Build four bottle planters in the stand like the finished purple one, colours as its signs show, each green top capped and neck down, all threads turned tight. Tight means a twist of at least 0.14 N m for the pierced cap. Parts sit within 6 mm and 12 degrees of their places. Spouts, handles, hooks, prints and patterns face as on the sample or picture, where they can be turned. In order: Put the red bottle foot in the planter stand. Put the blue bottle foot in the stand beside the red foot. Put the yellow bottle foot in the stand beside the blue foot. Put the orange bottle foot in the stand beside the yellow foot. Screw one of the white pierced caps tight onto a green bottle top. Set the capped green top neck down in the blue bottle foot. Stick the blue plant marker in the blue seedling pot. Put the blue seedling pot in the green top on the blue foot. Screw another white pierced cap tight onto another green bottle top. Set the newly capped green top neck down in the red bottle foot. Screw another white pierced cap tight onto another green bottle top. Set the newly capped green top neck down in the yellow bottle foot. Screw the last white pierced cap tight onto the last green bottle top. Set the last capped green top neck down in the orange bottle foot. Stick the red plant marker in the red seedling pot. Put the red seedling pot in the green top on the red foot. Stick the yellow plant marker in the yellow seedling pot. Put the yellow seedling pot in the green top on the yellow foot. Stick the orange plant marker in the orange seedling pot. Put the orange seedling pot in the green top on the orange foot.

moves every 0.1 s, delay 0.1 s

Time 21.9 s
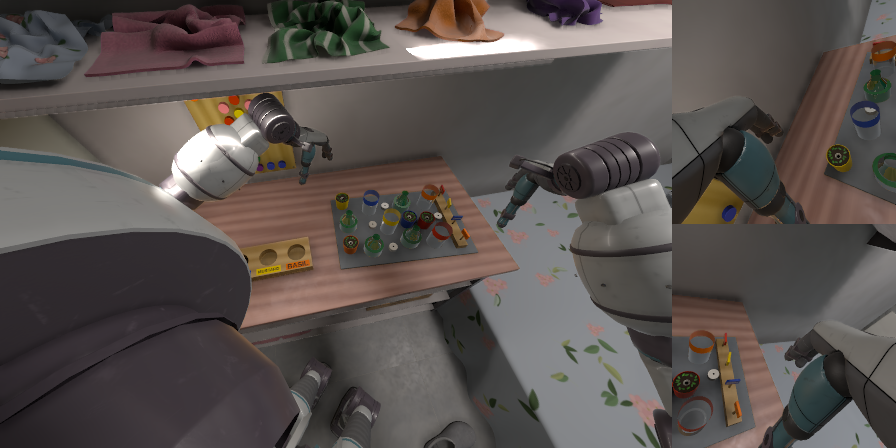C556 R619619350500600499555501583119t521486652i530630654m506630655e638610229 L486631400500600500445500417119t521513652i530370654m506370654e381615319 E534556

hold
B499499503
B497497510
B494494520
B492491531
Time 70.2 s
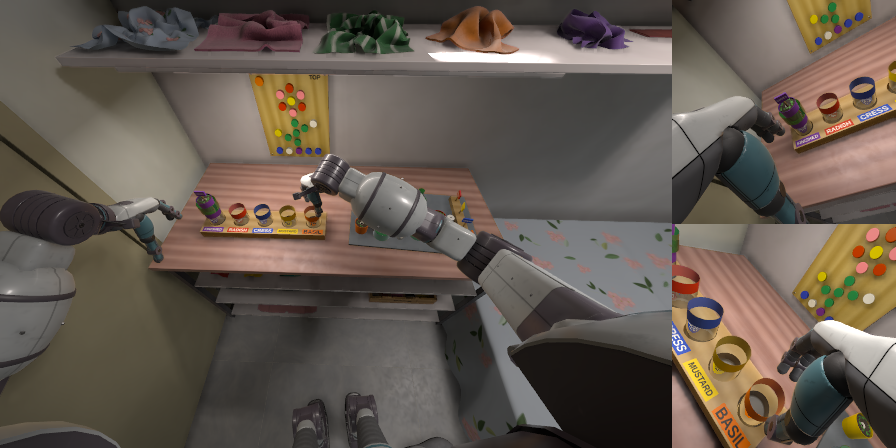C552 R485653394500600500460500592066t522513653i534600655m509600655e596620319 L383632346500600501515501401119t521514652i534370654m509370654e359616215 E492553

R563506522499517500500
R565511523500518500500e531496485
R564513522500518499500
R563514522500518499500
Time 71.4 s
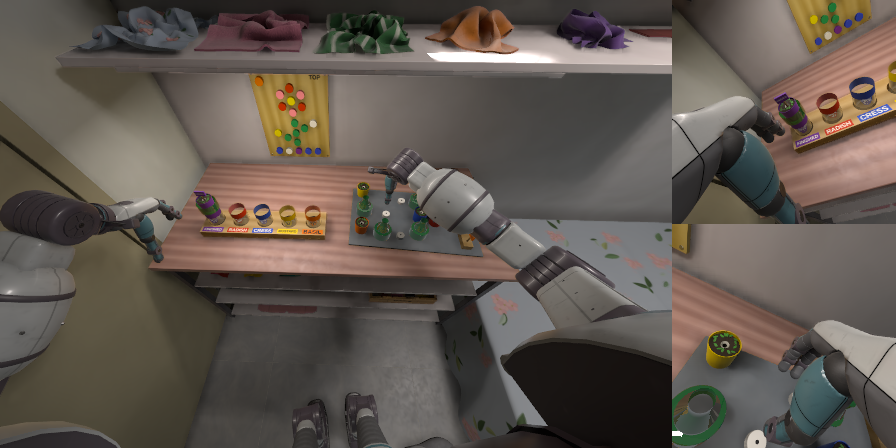C552 R561666421500600499532501595070t522513653i534602655m509603655e623615305 L382632346500600501515501401119t521514652i534370654m509370654e359616215 E492553

R537509512500510499500e504498499
R526505509501507499500
R513502505501504500500
R504502501
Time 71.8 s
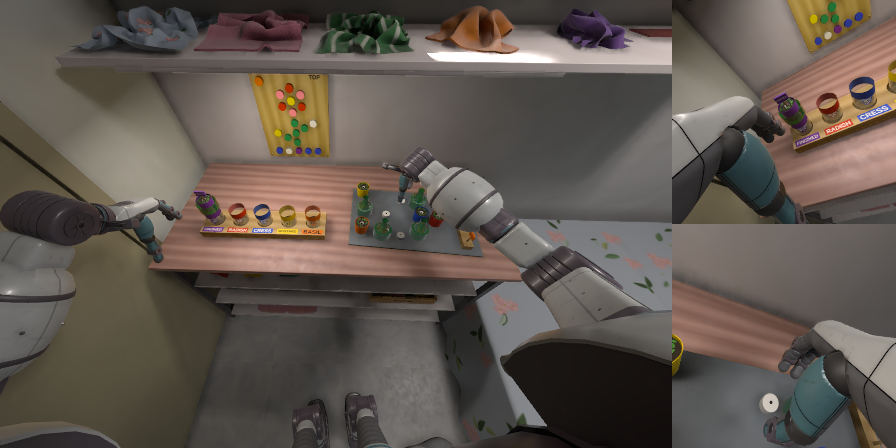C552 R575669426500600499544501590070t522513653i534602655m509603655e625614304 L382632346500600501515500401119t521514652i534370654m509370654e359616215 E492553

R500501500
R499500500500500499500
hold
R500500500
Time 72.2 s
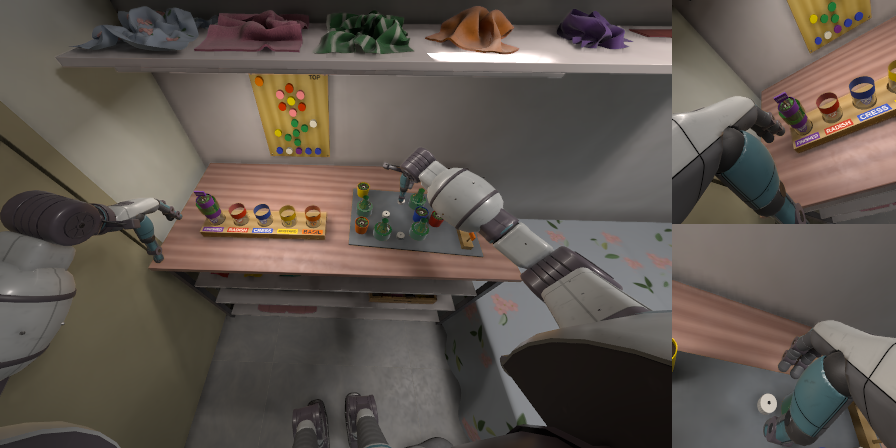C552 R576669426500600499545501589070t522513653i534602655m509603655e625614304 L383632346500600500515500401119t521514652i534370654m509370654e359616215 E492553

R500501500t499503500i500499500m500498500
R500507500t499507500i500495500m500494500
R500514499t500510500i500492500m500491500
R500518499t500511500i500489500m500489500
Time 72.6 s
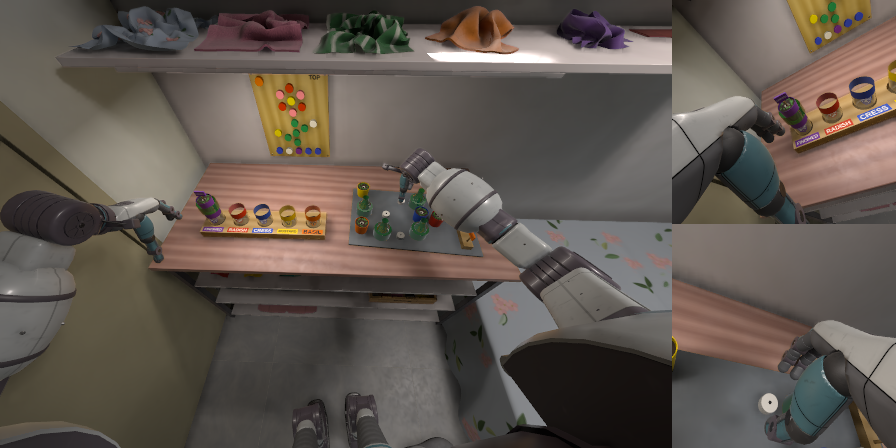C552 R576671426500600499545501589063t521517653i534600655m509600655e625614304 L383632346500600500515500401119t521514652i534370654m509370654e359616215 E492553

R500516500t500510500i500489500m500489500
R500516500t500501500i500498500m500498500
R501516500t500501500i500499500m500499500
R500515500t500499500i500497500m500498500
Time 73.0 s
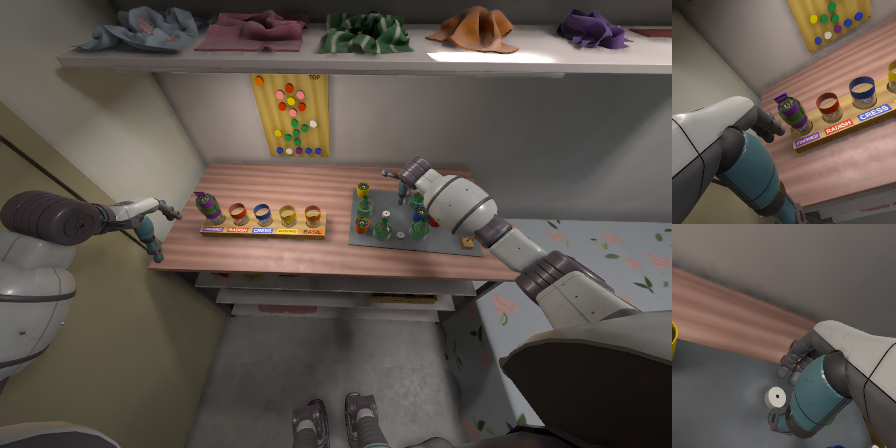C552 R576678426500600499545501589045t521525653i534590655m509590655e623617303 L383632346500600500515500401119t521514652i534370654m509370654e359616215 E492553

R500511500t500504500
Rt500501500i500499500m500499500
R500502500t500504499i500499499m500498499
Ri500498499m500498499
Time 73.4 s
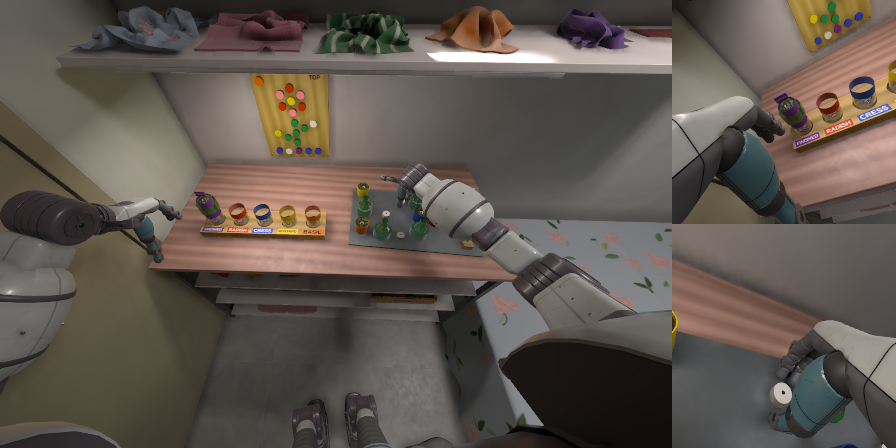C552 R576681426500600499545501589040t521527653i534587655m509588655e622618303 L383632346500600500515500401119t521514652i534370654m509370654e359616215 E492553

Rt500503500i500498500
Rt500504500i500498500m500498500 Lt500499500i500504501m500502500
Rt501511499i499495500m500495499 Lt500495501i500508501m500505500
Rt502520496i499490498m500491498 Lt500492501i500511501m500508500
Rt502523494i499488497m499489496 Lt500490501i500511500m500510500
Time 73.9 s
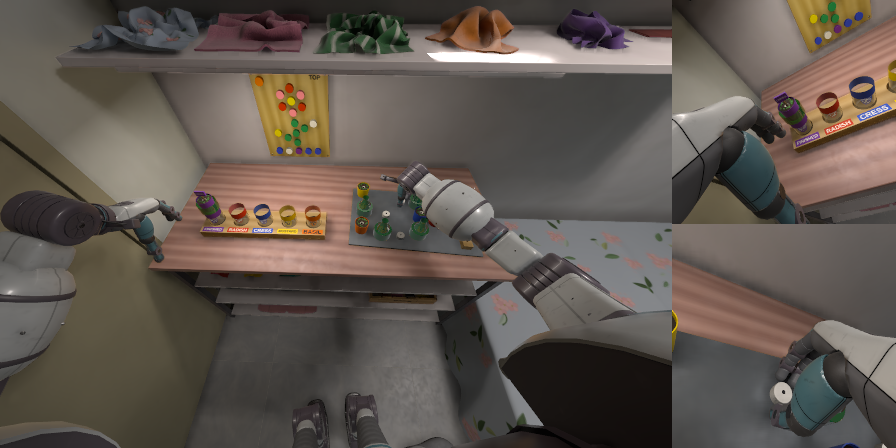C552 R576681426500600499545501589029t522534652i533583654m509583654e622618303 L383632346500600500515500401115t522511653i534377655m509373654e359616215 E492553

Rt501518494i499489497m499490497 Lt500490501i500510500m500511500
Rt501516495i499488497 Lt500489500i500510500m500511500
Lt500489500i500504500m500511500
Rt502517495m500491497 Lt500496500i500504500m500505500
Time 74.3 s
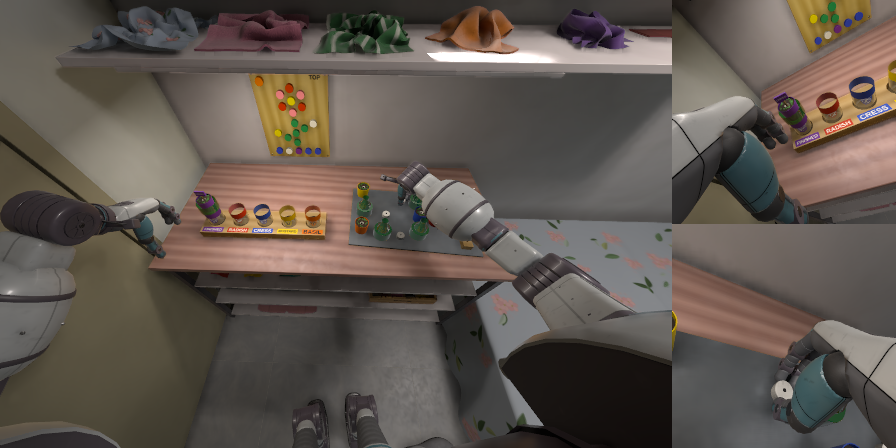C552 R576682426500600499545501589021t522539651i534581654m508580653e622618303 L383632346500600500515500401089t522498653i534390655m509387654e359616215 E492553

Ri498488497 Lt500497500m501504500
Lt500498500i500501500m500501500
Lt500492500i500502500m500503500
Lt500499500i500501500m500501500
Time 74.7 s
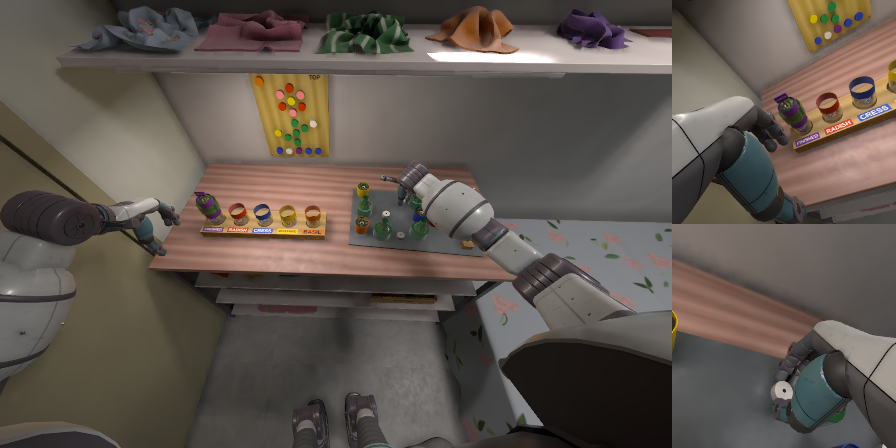C552 R576682426500600499545501589021t522539652i534580654m508579653e622618303 L383632346500600500515500401081t522493653i533392655m509391654e359616215 E492553

R500499500 L501500500500500499500t500497500i500502500m500502500
R500493500t502519494 L508497501501497494500t500502500i500499500m500499500
R500484500 L517494502503494487500i500499500
R500472500e508489504 L528491503504492478500m500499500
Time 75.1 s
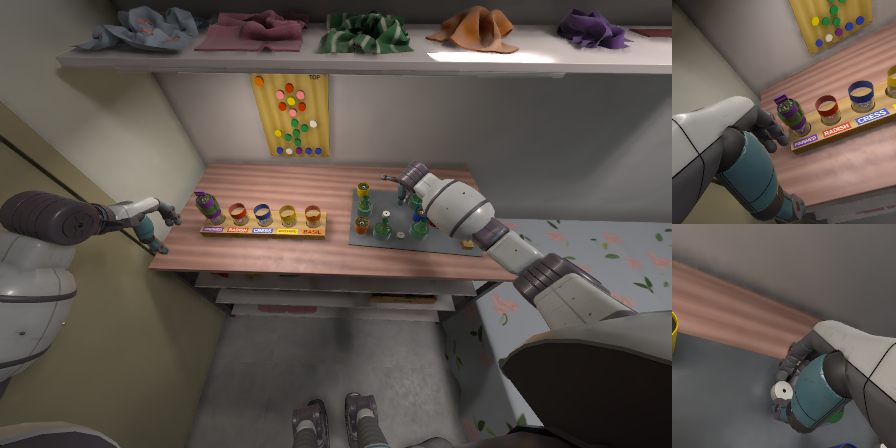C552 R576680426500600499545501589020t522539652i534580654m508579653e622618303 L385631346506600502517501402077t522490653i533393655m509393654e360617215 E492553

R501462500500499500500e511485505 L537489503504490471500
R503451500500491500500e520478503 L545487504503487464500t500501500
R506449499499481500500 L550486504502486460500
R510463498499469500500 L553487505501487458500
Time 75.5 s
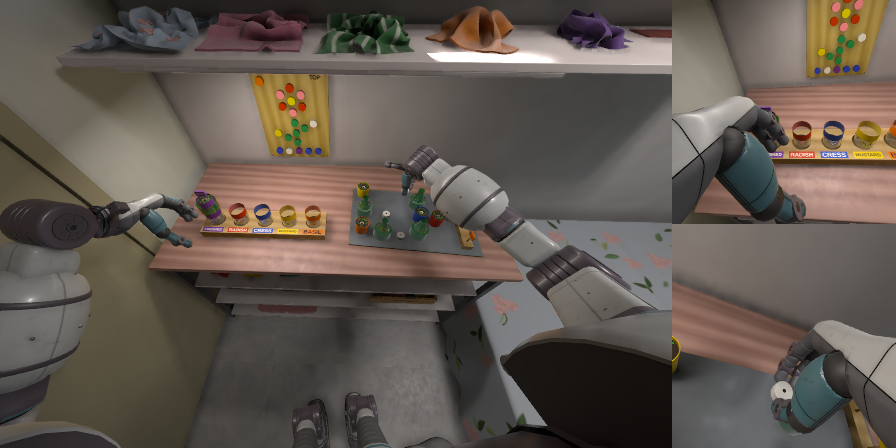C552 R577663426501600500538500593020t522539652i534580654m508579653e628612304 L402626348546588511532495405079t522491653i533392655m509392654e372629216 E492553

R513482498499460501500 L554487505499488457500
R514496498499457501500e533469489 L551489506497490459500
R514499499500459501500e527468495 L548490506497493462500
R513500499500462502500 L543492505497495466500
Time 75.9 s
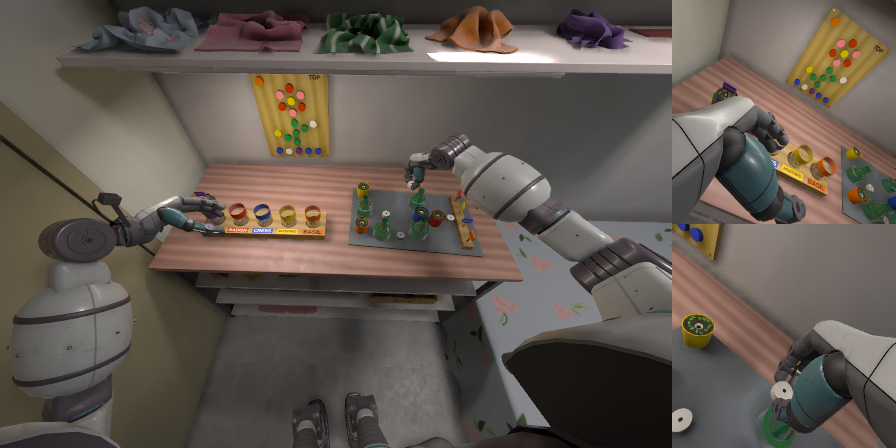C552 R581656425502600499485502599020t522539652i534580654m508579653e640600301 L425619351585548520537472411079t522492653i533392655m509392654e394646218 E492553

R512499499500464502500 L536493504497497471500
R511499499500465502500 L531494503497498476500
R511499499500465501500 L525496503497499481500e536511502
R511500499499465501500 L520497503498499484500e531509502
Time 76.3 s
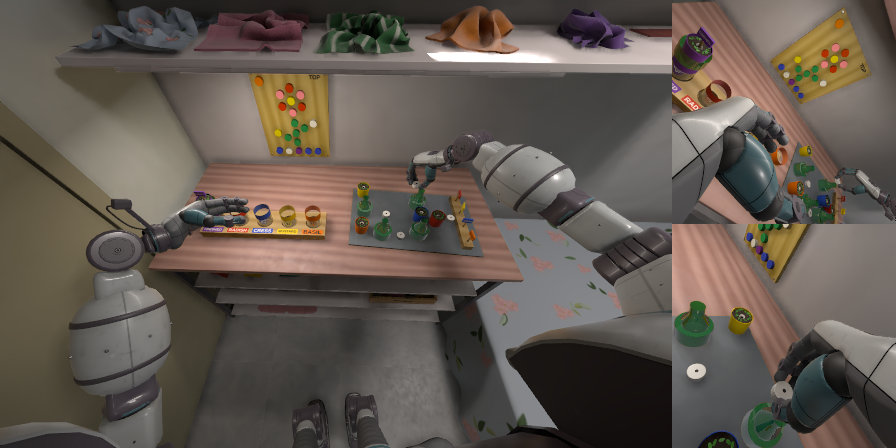C552 R586655424501600500438501579020t522539652i534580654m508579653e645592301 L440614353597513523526455414079t522492653i533392655m509392654e414655219 E492553

R511500499499465501500 L515497502498500489500e522506501
R511502499499465501500 L508501501499500494500e510503499
R509499500500468500500 Le503501500
R507500499499475500500
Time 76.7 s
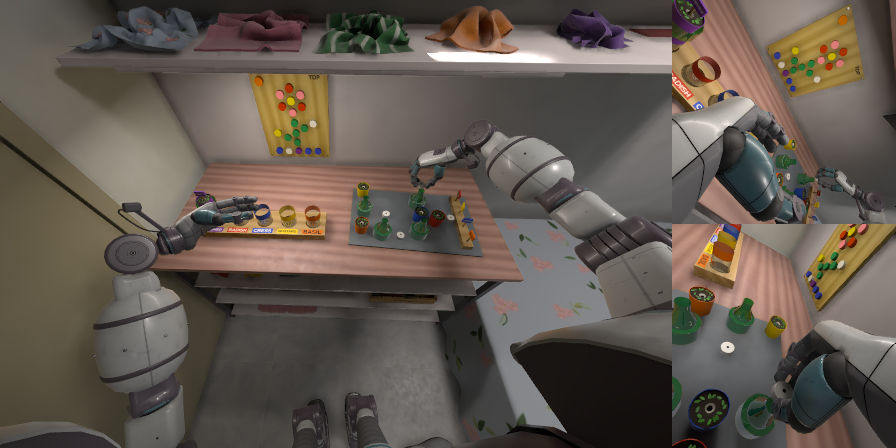C552 R590655424500600500408500540020t522539652i534580654m508579653e640592308 L445613354597500523520451415079t522492653i533392655m509392654e423657220 E492553

R504501499499483500500
R503500500499491500500
hold
hold
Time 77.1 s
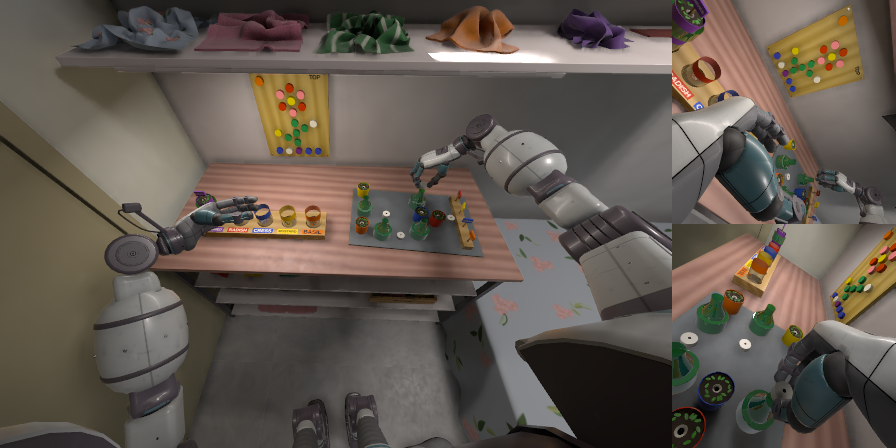C552 R592655423500600500402500520020t522539652i534580654m508579653e635592313 L445613353597500523520451415079t522492653i533392655m509392654e424657220 E492553

hold
R500507500
R501513500
R501516499 L500500500
R501513500t503519495i498488497m500492498
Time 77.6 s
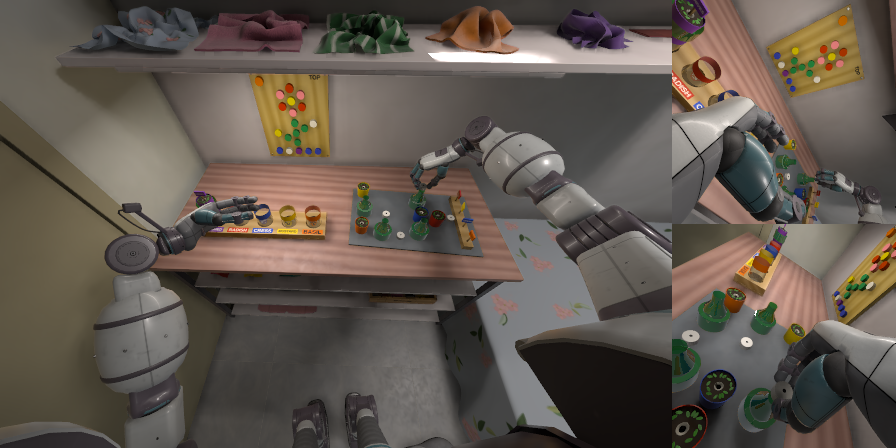C552 R592658423500600499402500520020t522539652i534580654m508579653e634593314 L445613353597500523520451415079t522492653i533392655m509392654e424657220 E492553

R501510500
R500509500500501500500
R500505500500508500500
R500504499500517499500
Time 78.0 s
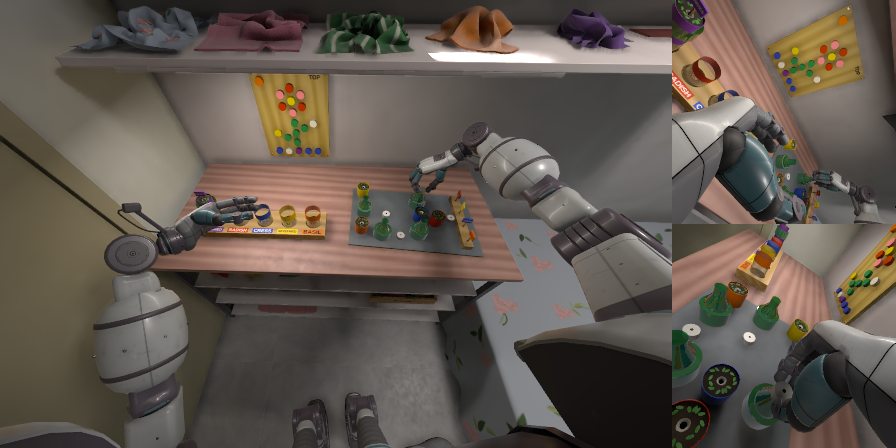C552 R592661423500600499402500521021t522538652i534580654m508579653e633594314 L445613353597500523520451415079t522492653i533392655m509392654e423657220 E492553

R501504499500527499500
R501504499500534500500
R501504499501537500500
R500504498501538500500e520501472
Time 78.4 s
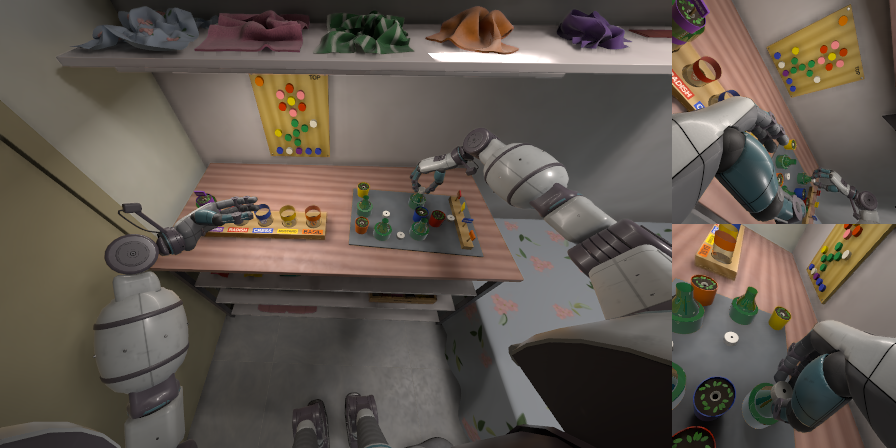C552 R592662424501600498415501552020t522538652i534580654m509579653e640595306 L445613353597500523520451415079t522492653i533392655m509392654e424657220 E492553

R499504498501538500500e509515473
R499504499501539500500e496533475
R498504500501540500500t504520493i498488496e482547477
R499504500501542500500e470554481
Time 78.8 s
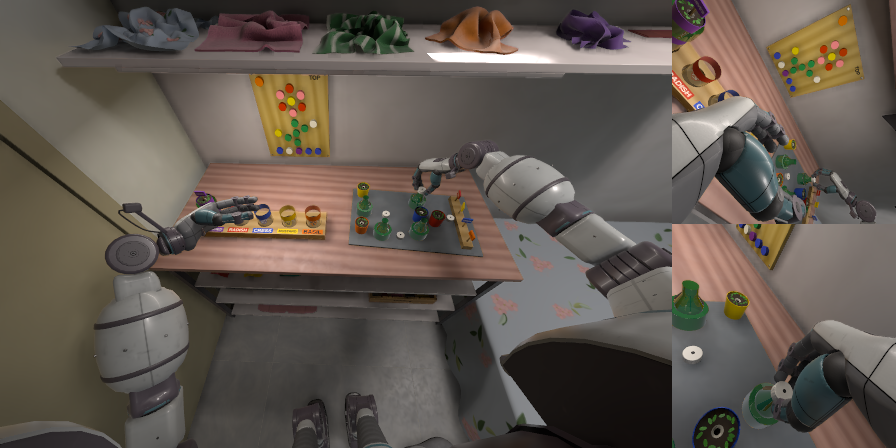C552 R592662423500600499453502588020t521538652i533579654m509579654e644600296 L445613354597500523520451415079t522492653i533392655m509392654e424657220 E492553

R499504500501544499500e466547488
R499504499500546499500e466538498
R499503500500549499500
R499504500500552498500
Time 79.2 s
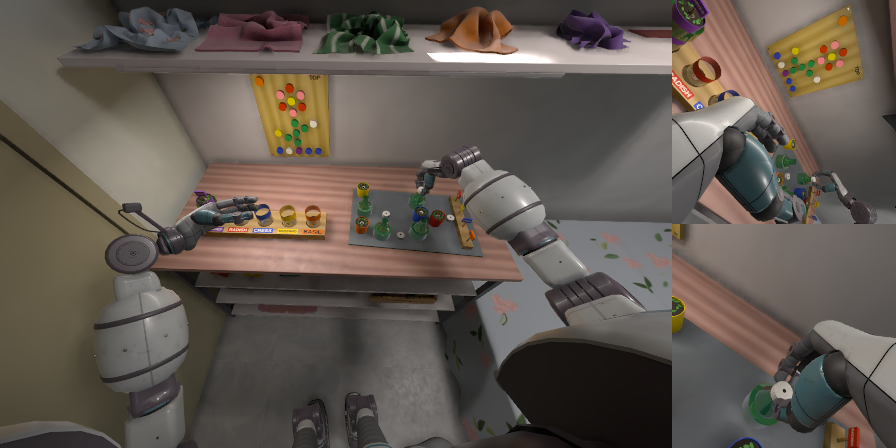C552 R592662423499600499512501599020t522539652i533580654m509579654e632618292 L445613354597500523520451415079t522492653i533392655m509392654e424657220 E492553

R499503500500554498500
R498503501499554498500e445517529
R498503501499549498500
R498503501499542498500
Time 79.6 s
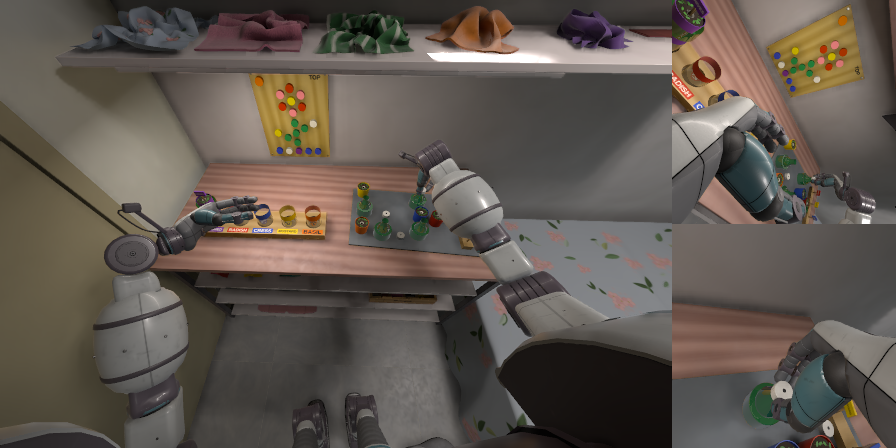C552 R592662423498600500575501566020t522539652i533580654m509579653e613628299 L445613353597500523520451415079t522492653i533392655m509392654e424657220 E492553

R499503500499533498500
R499503500499525499500
R499503500499514499500
hold
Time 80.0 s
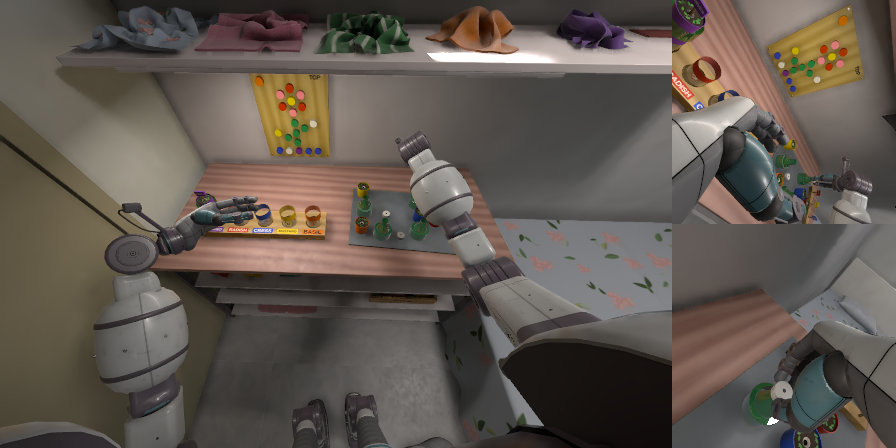C552 R591662423499600500597501522020t522539652i533580654m509579653e597629309 L445613353597500523520451415079t522492653i533392655m509392654e424657220 E492553

hold
R500495500500499500500 L509498506493500499500
R500486500500495500500 L518495513485501497500
R500472501500487500500e519492498 L529490521476502495500
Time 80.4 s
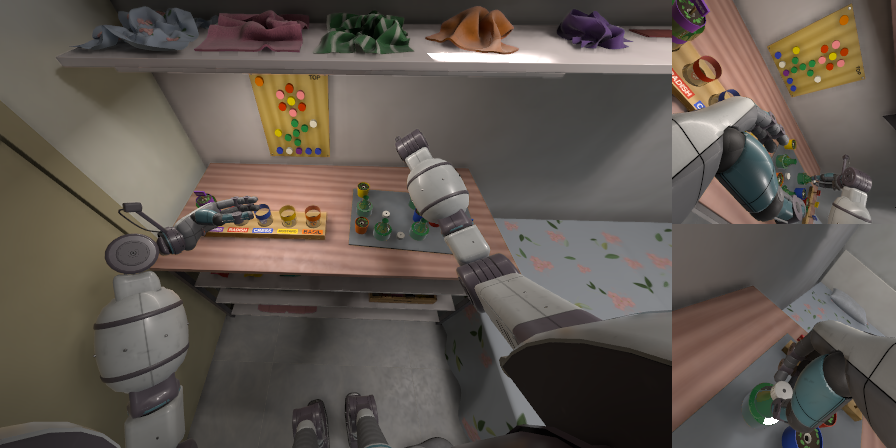C552 R591662423500600499598500519020t522539652i533580654m508579654e595629310 L447613354597500523520448417079t522492653i533392655m509392654e423657221 E492553

R499462500500479500500e529489495 L536489526469503494500
R497452497500469503500 L544486532462503493500
R491449493500461508500 L549486535458504493500
R480454488501458515500 L547485533461504494500e486472580
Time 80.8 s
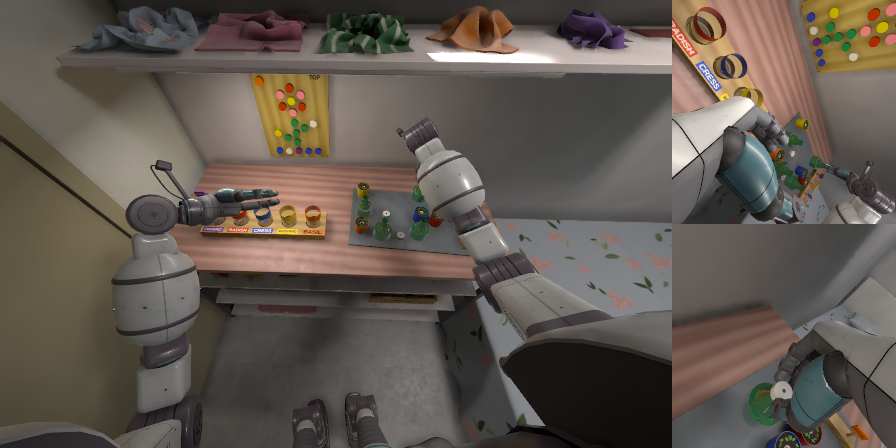C552 R590647422499600499589501545020t522539652i533580654m508579654e606626308 L461608364598500519511417445079t522492653i533392655m509392654e418654244 E492553

R470466483502459521500 L540488528466503495500e472466564
R462475478504460526500 L528492521473502497500e469468546
R458477476507462529500 L519493515481501498500e477474534
R458480475510464530500 L510496508490501499500e488485518
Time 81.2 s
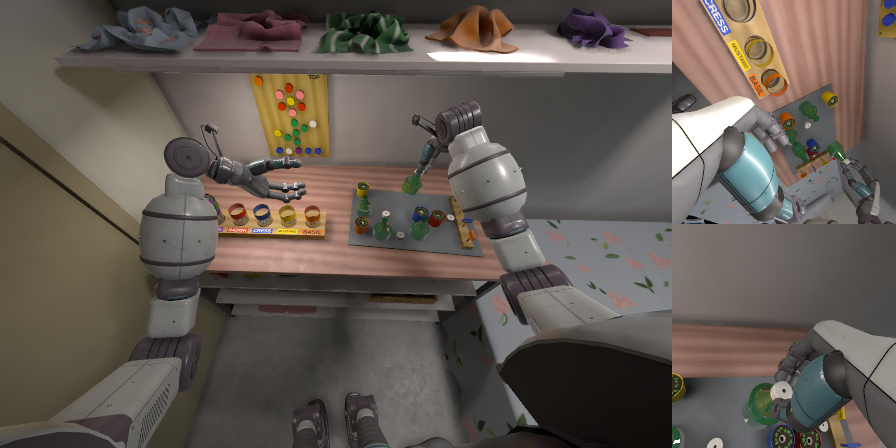C552 R578632416476597495548516586020t523539652i533580654m508579654e616625299 L477603375599500515501400491079t522492653i533392655m509392654e410642271 E492553

R459482475513466531500 Le495495506
R459482476517468532500
R458483476519470532500
R457483476522472532500e462532478
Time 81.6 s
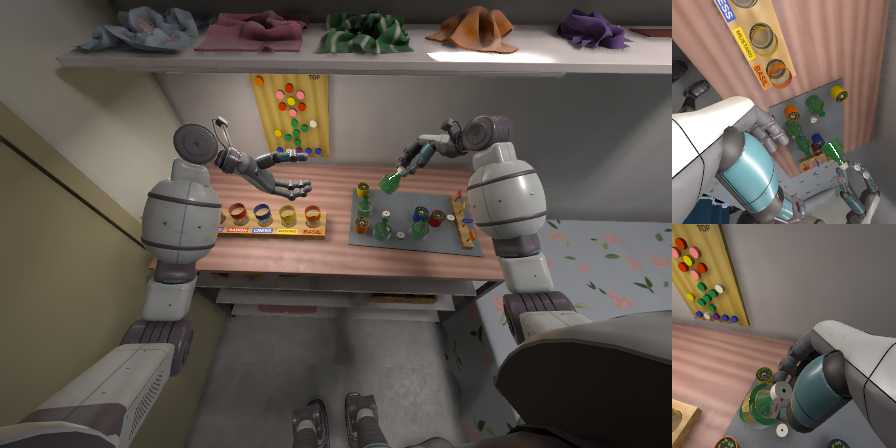C552 R559623406442581490495508600020t523539652i533580654m508579654e615633288 L480602378599500514500400500079t522492653i533392655m509392654e407638276 E492553

R457483477524475533500e450533482
R456485477526478533500e439533484
R456485477528480533500e432529489
R455485476530483533500e431523491 L500500500
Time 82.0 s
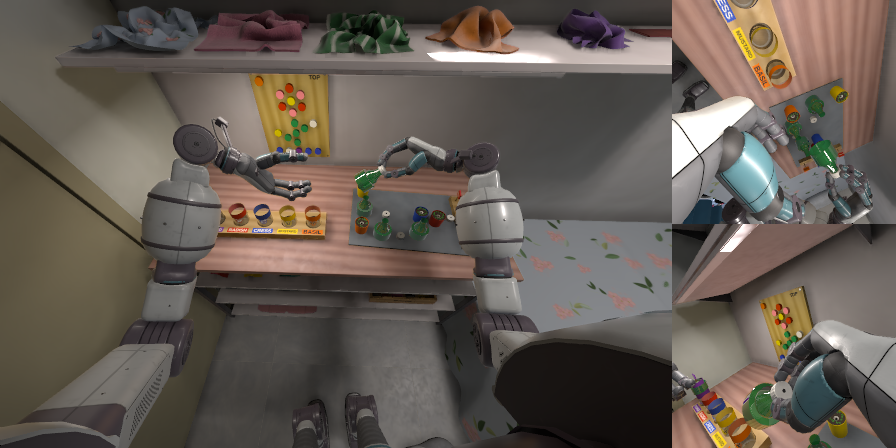C552 R541615396416554487465466588020t523539652i533580654m508579654e597646280 L480602378599500514500400499079t522492653i533392655m509392654e407638276 E492553

R455485476531487533500e449516491
R459486478529491530500e469509492
R465490482525494526500e480505496
R473492486519496521500e484503500
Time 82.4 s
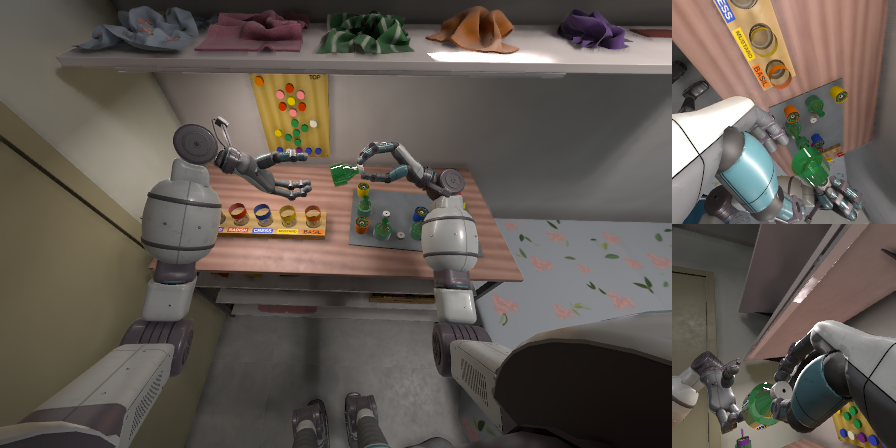C552 R523607387403520486476421557020t523539652i533580654m508579654e577653277 L480602378599500514500400499079t522492653i533392655m509392654e408638276 E492553

R480495490514498515500t502519494e487502501
R489497495507499508500e493501501
Re497499501
R500500500500499501500
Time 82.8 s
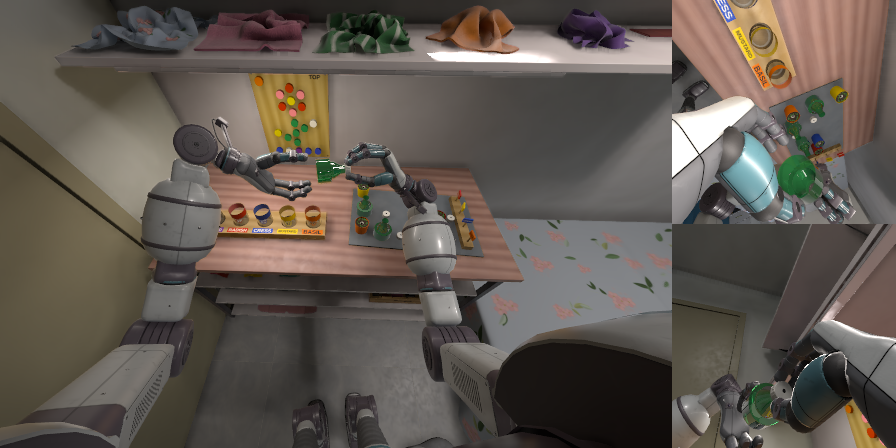C552 R514604382401501486494408538020t522538652i533580654m508579654e572654276 L480602377599500514500400499079t522492653i533392655m509392654e408638276 E492553

hold
hold
hold
hold
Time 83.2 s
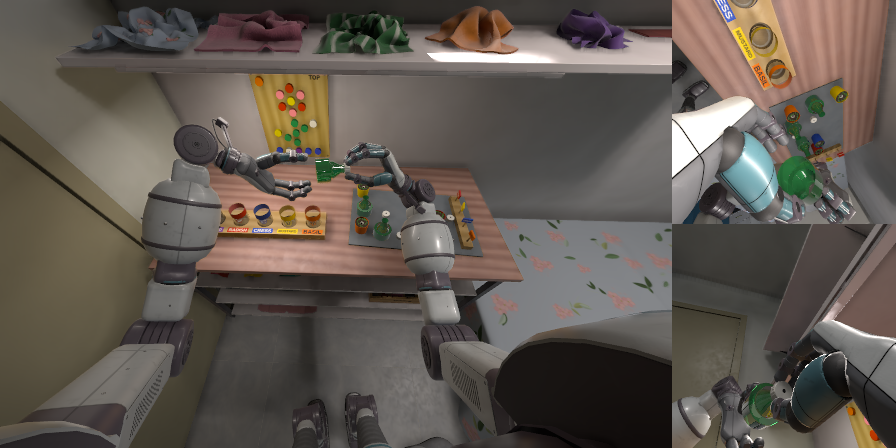C552 R514604382401500485494408538020t522538652i533580654m508579654e571654277 L480602378599500514500400499079t522492653i533392655m509392654e407638276 E492553

hold
L509500501
L519499502500499499500
R500500500 L527499504
L528499504
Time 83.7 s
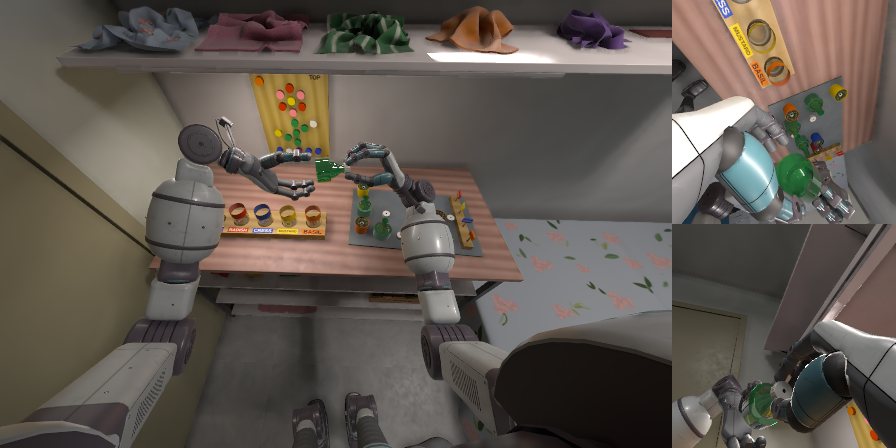C552 R514604383401500485494408538020t522538652i533580654m508579654e572654277 L484602378599500514500400499079t522492653i533392655m509392654e410638277 E492553

L524499504
L517500502
L508501501
L502500500
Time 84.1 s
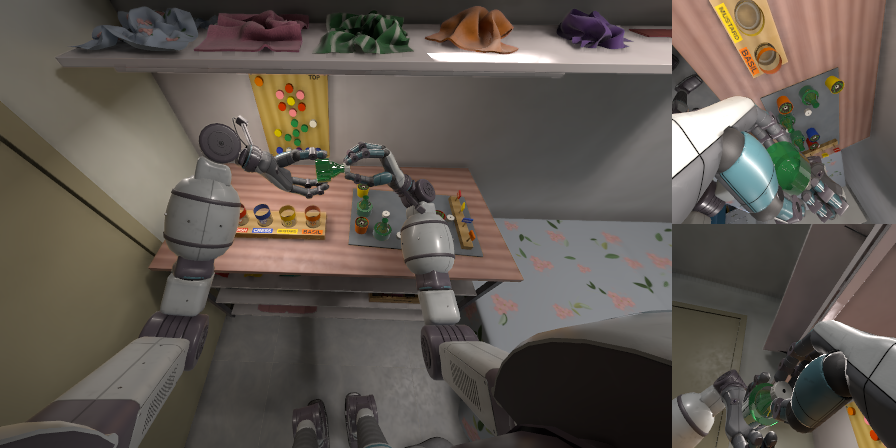C552 R514604382401500485494408538020t522538652i533580654m508579654e571654277 L493602380599499515500400499079t522492653i533392655m509392654e414639280 E492553

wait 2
Lt500499500i500501500m500502500
Lt500496500i500504500m500505500
Lt500492500i500508500m500509500
L500500500t500490500i500510500m500510500
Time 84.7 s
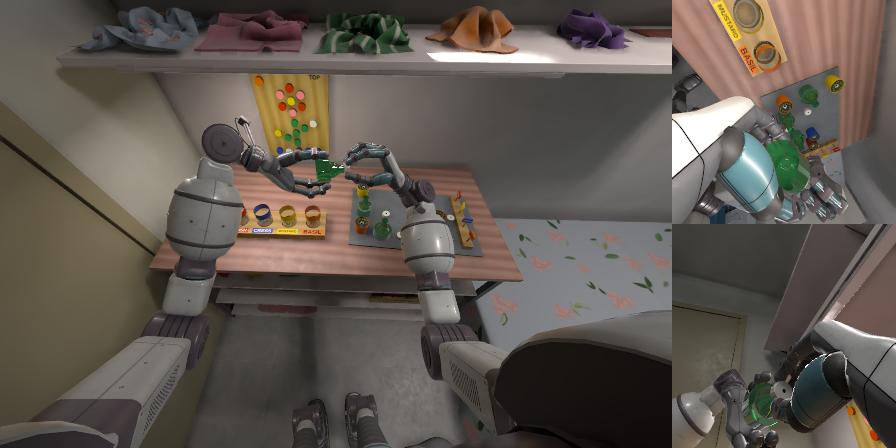C552 R514604382401500485494408538020t522538652i533580654m508579654e571654277 L494602380599499515499400499077t522491653i533393655m509394654e415639280 E492553

Lt500489500i500511500m500511500
Lt500490500i500511500m500511500
Lt500495499i500502499m500502499
Lt501487498i499504499m500503498
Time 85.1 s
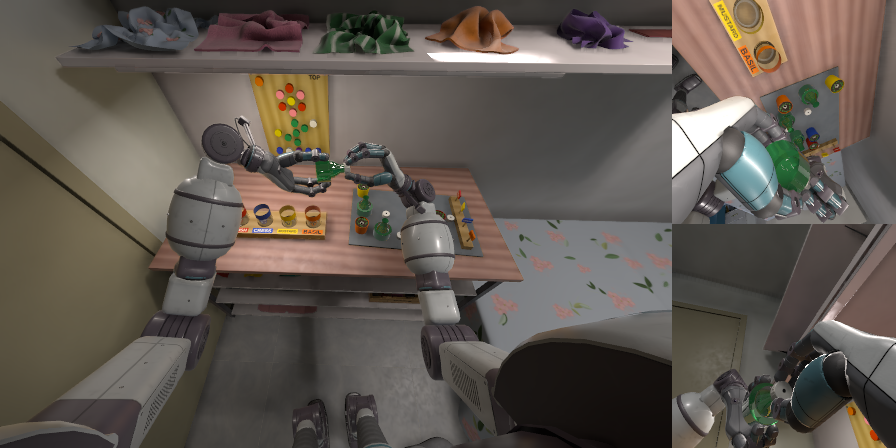C552 R514604382401500485494408538020t522539652i533580654m508579654e571654277 L494602380599499515500400499061t521484654i534403655m509404655e415639280 E492553

R500500500499500500500 Lt501480497i499506499m500506498
R500500500492500499500e516501492 L500500500504500501500i499508499
R500500499484500497500 L500500500510500502500t501480497i499512499m500511498
R501500498474500496500 L500500500516500502500m500512498
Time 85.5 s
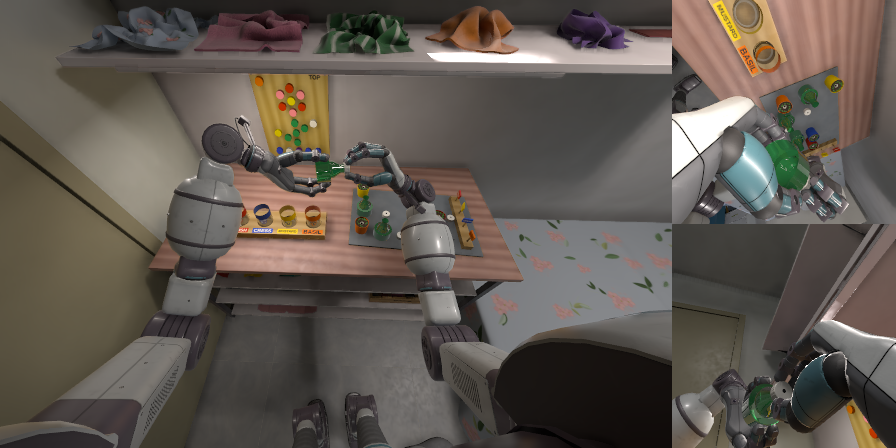C552 R514604382401500485494409541020t522539652i533580654m509579654e573654276 L494602380599499515500400497059t522481653i533402655m509403654e415639280 E492553

R501499498468501495500e539499475 L500499499520500503500i499512499
R500500498462501494500 L500500499522500503500
R500499499459501494500 L500500500524500503500
R501499499461501495500e575473490 L501500500523500503500
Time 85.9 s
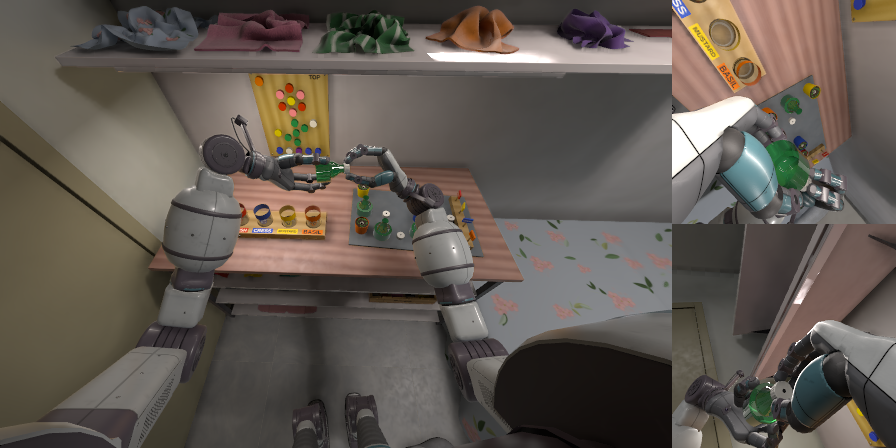C552 R514604382401501484487435575020t522539652i533580654m509579654e590653267 L494602380599500514504404472057t522481653i533403655m509404654e413642274 E492553

R501499499465501495500 L501500500521499503500
R501500499468501495500 L500500500519499502500
R500500499469501495500 L500501500518499502500
R499499499469501495500 L499500500518500502500
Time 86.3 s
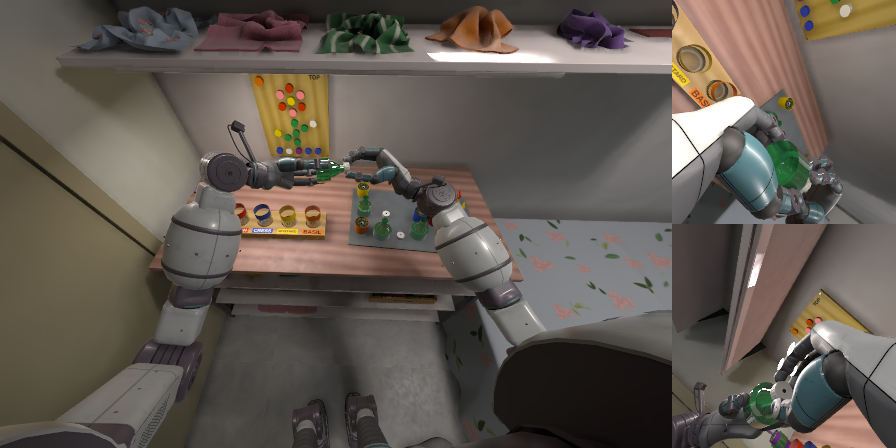C552 R514603382401500484484481597020t522538652i533580654m509579654e619639267 L494602380599500515509418444057t522481653i533404655m509405655e412645266 E492553

R499498500469500495500 L500500500518500502500
R500499500469500494500 L500500500519500502500
R501500500467500494500 L501501500520499502500
R500499500465500494500 L501500500521499502500
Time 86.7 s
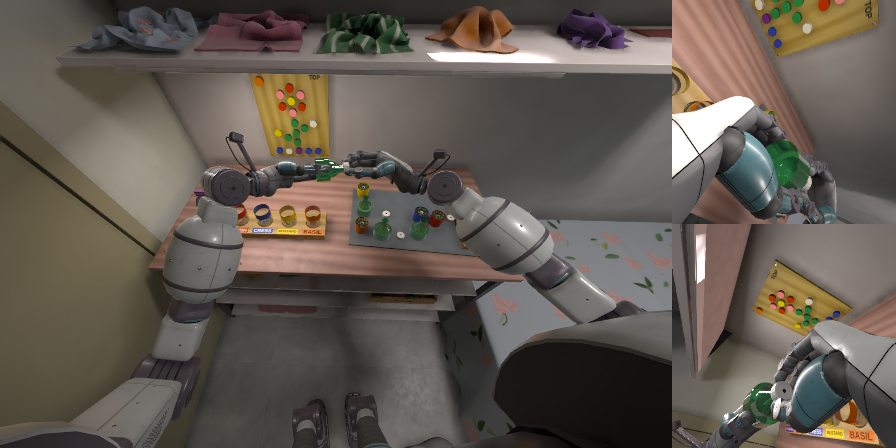C552 R513603382401500484485525595020t522538652i533580654m509579654e643614278 L494602380599500514511435425057t522481653i533404655m509405655e413648259 E492553

R500499501462500494500 L500500500522500503500
R499498501457500492500 L500500500526500503500
R499499502451500491500 L500500500529500503500
R499499502449500491500 L500501500530500503500
